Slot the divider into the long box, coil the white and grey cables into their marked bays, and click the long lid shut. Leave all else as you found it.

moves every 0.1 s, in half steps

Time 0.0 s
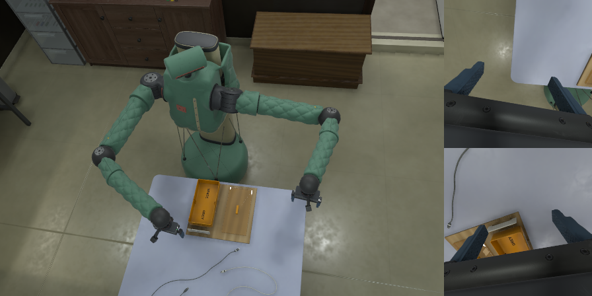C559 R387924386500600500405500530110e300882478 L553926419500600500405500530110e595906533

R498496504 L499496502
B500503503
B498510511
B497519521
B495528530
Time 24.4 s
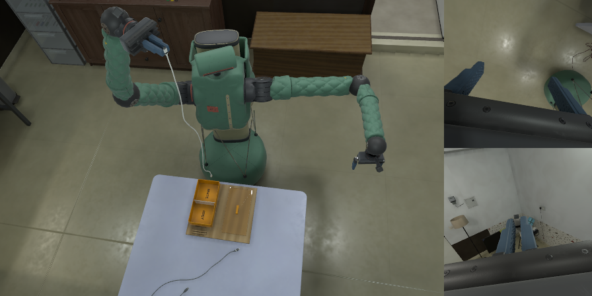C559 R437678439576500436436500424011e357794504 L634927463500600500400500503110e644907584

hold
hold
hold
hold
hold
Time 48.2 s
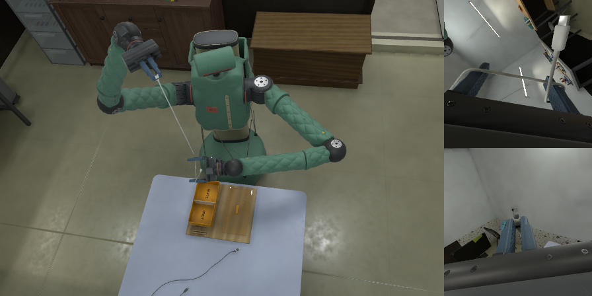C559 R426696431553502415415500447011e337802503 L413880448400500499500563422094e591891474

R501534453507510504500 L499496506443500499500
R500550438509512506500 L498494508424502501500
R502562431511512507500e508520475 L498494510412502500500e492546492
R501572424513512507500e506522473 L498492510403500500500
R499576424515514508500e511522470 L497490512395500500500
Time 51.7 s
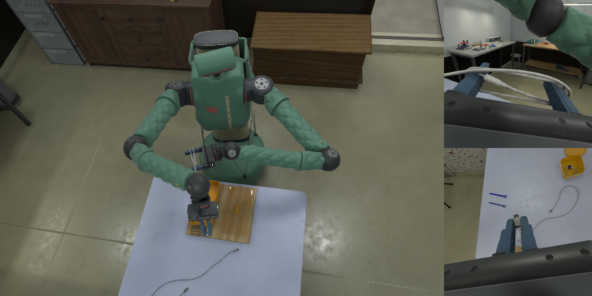C559 R445838356504584445400500492011e358843465 L413869454402500479479516596094e585906470

R462604565536508502500e466552488 L498500501510500502500
R457604568536510502500e462556489 L499500498510500500500
R455600568537512500500e462556489 L499500494510500500500
R448586564533514500500e458550494 L499500487508500502500
R439574558531516499500 L498502481506498501500
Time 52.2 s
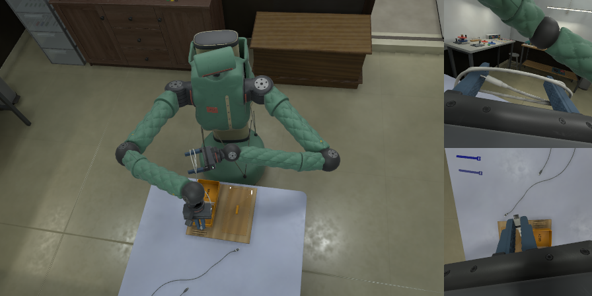C559 R433864372499596472400500503011e345854464 L413869451402500479479508597094e585907471

R418560553527522498500e444534510 L500504475506496501500
R393552547525530498500e426514528 L501504471504494501500
R370542546524538495500e414496542 L500504467504490501500
R361540548522544495500e406500550 L500502463502488500500
R375538551515546495500e411516547 L501506461502488500500
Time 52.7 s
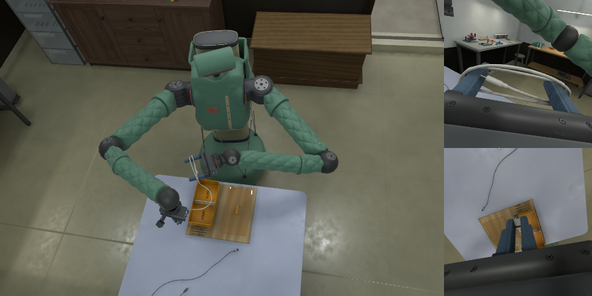C559 R403878385498600493406500534011e322856474 L414871442404500471471504596094e584912470

R393534561511546496500e415526546 L504506456502490500500
R411534580507548497500e412530553 L505508454500492500500
R417530598505554497500e409528563 L507506454500492500500
R420526615503560497500e404526576 L504506456500492500500
R422522621502562499500e407526583 L505506454500492500500
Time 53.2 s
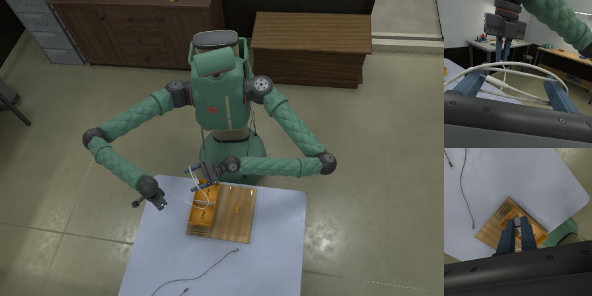C559 R379887408499600498433501574011e295862493 L414873430407500464464503593094e582915470

R437516627502562499500e417522583 L505504454500492500500
R461512633502560499500e430518578 L507508454500492500500
R505506645502554499500e450508564 L508506459500494502500
R546502655502544499500e469500544 L507504463500494502500
R573502651500534500500e489490522 L508504465
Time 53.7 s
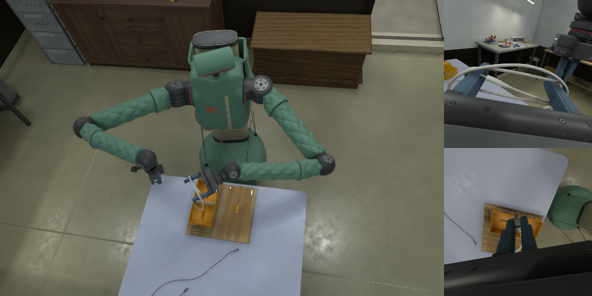C559 R378890445500600499475501597011e277864513 L416876418409500459459503591094e581917469

R584500639500526500500e503480505 L506504466
R584490608502514499500 L505504468500498500500
R578478580502506499500 L503502470
R556464552 L502502472
R531450534 L504502476
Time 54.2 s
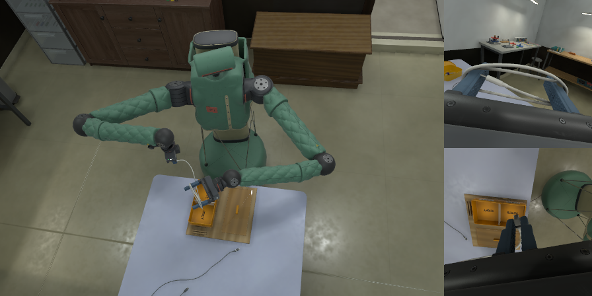C559 R395886467500600500485500599011e280857512 L416877409409500458458503591094e581915468

R509436525 L504502484
R497426522e507458516 L502498492
R491422522e503446530 L503498497
R493422523e504442534
R496438518e506450528 L502498500
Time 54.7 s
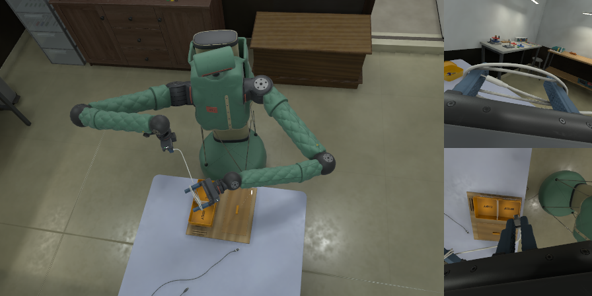C559 R393868472500600500484500599011e281845519 L417878407409500458458503591094e581913468

R497456512e507468516
R499476506e505488503
hold
hold
hold
hold
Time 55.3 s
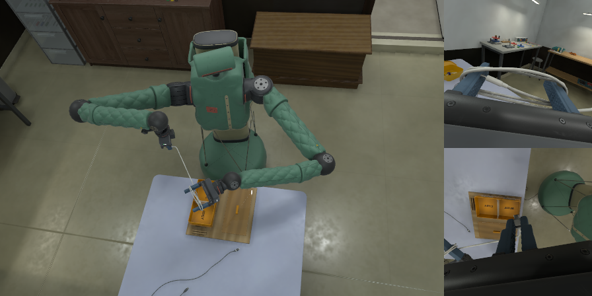C559 R393864473500600500485500599011e282840522 L416878407409500458458503591094e580914468

R501492506 L504502507501500494500
R499484506 L504506511505500487500
R493474504 L504510519509500478500
R485468501 L504516526515500471500
R477464495e497490512 L506524534519500463500e509392504
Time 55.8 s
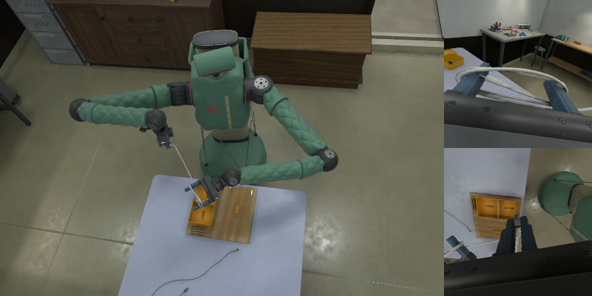C559 R391860473500600500485500599011e281840523 L416880410410516458458502591094e583901468

R468464488e496482524 L507528541523500456500e500392502
R459468480e493492519 L510528545525500453500e488404499
R452476470e490510508 L512530546526500451500
R448488461 L512528544525498453500
R447500455500498500500 L512526544525498455500
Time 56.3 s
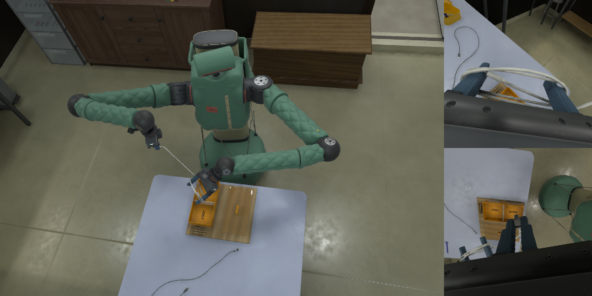C559 R380854466500600500484500599011e279839529 L418888421426558466457498590094e580877469

R450512443500490500500 L513526548525498456500
R450522431500478502500 L515526551525496455500
R456542418500462502500e499534469 L516526555526494451500
R463564405498450501500e503540462 L517526557526494449500
R479586405498444500500e507546452 L518526562526494449500e432440484
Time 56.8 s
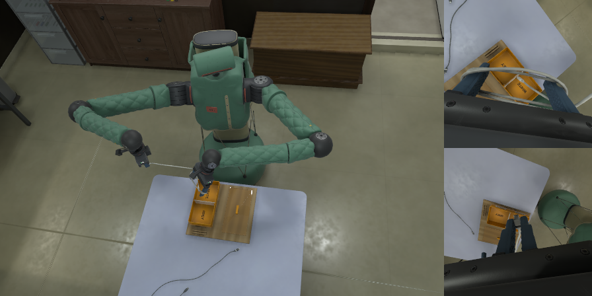C559 R367863446500600500460500592011e277848524 L422896434459589481452497588094e568860466

R499598416498442501500e513548445 L520526562526494451500e429448486
R517598434498444501500e515542446 L518522564523494454500e431456486
R531592454498450501500e518538451 L516522561520494459500e440474484
R540574468500454500500e519528453 L515518559513496470500e453482489
R546554480500458500500 L511518550508496481500e471490493
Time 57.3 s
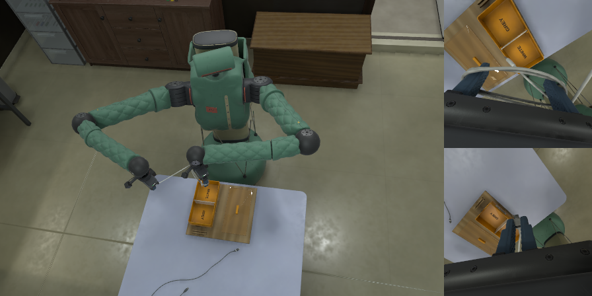C559 R371887430500600501423500563011e280857513 L425903449496600498446500584093e553849464

R551534485498462500500 L508514545504496491500
R550518487498466501500 L506510536
R541506491498474500500 L504506528500498500500
R530502495500482500500 L502504517
R515500499 L500502510
